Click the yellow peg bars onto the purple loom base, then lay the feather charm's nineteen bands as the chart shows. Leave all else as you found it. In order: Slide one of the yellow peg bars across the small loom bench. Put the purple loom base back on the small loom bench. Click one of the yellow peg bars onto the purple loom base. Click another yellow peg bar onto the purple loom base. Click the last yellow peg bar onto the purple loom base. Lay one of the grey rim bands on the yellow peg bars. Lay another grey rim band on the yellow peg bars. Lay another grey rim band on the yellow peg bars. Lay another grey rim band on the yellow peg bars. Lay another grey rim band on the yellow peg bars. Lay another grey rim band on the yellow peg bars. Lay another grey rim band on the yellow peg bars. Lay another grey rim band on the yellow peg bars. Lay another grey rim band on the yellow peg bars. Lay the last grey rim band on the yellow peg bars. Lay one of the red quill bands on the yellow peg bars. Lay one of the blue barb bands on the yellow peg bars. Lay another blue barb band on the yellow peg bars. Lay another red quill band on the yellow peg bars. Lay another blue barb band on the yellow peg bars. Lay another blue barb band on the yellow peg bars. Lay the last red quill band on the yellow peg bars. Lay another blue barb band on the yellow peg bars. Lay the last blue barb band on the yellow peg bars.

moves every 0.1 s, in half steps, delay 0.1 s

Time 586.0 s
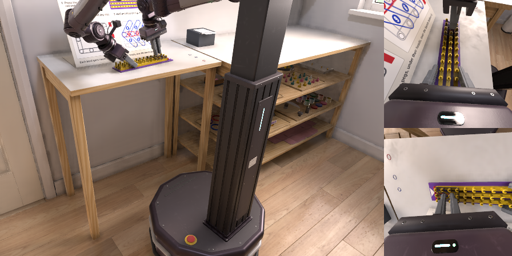C531 R471597570518597518432525431009e545522547 L445603547552568552571500429050e450517464

R500502500
R500506500
R500506500
R500504500
R498502497
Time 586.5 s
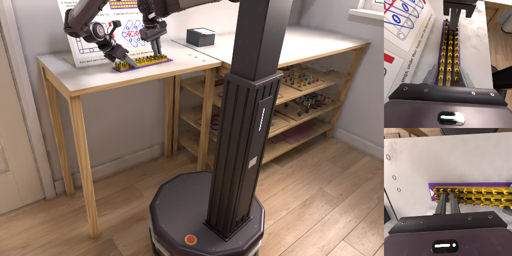C531 R471598570518597518432525431009e544522547 L445603547552568552571500429050e450517464

R495502496499500503500
R496502498490500511500
R499504498479500520500
R502504499476500522500
R503504501479500520500
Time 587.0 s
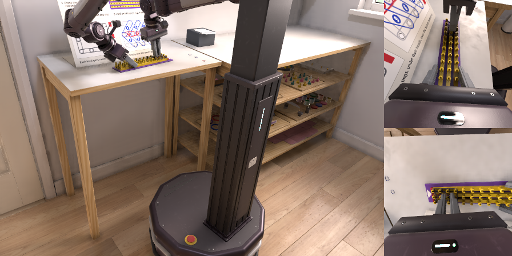C531 R470599569508599508430511430009e548524539 L445603547552568552571500429050e450517464

R501506502488500512500
R501508502496500505500
R501508502
R501508502
R501510502
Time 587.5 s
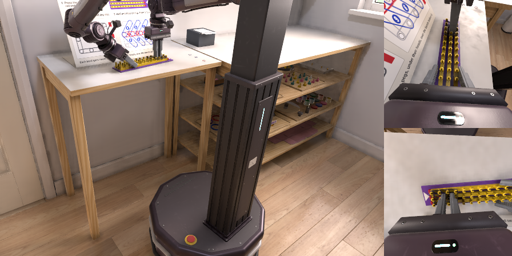C531 R470600569500600500430500429009e549524535 L445603547552568552571500429050e450517464

R501510502
R503510501
hold
hold
hold
hold
hold
hold
hold
hold
R503508501
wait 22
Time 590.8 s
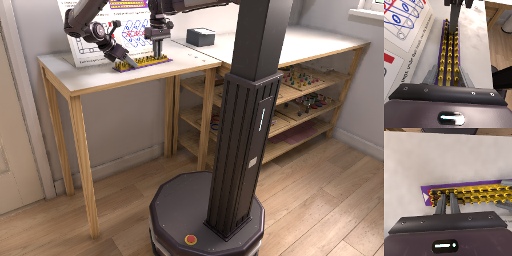C531 R470601569500600500430500429010e549524535 L445603547552568552571500429050e450517464

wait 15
R502502499
R502500499
R502498499
R500494500
R500492500
R500492500
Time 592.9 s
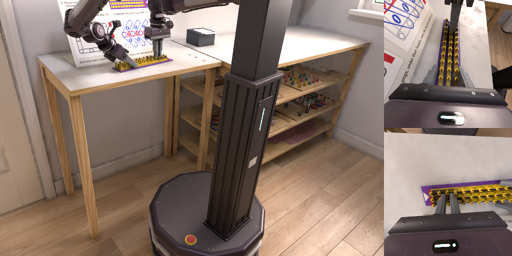C531 R470600569500600500430500429009e549524535 L445603547552568552571500429050e450517464

R500490500
R501486502
R501482502
R502482499
R500488500
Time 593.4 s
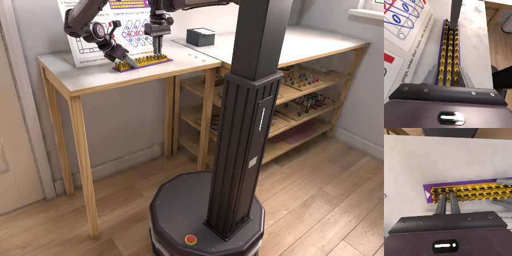C531 R470596569500600500430500429009e551524536 L445603547552568552571500429050e450517464

R500496500
hold
hold
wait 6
Re507502507
hold
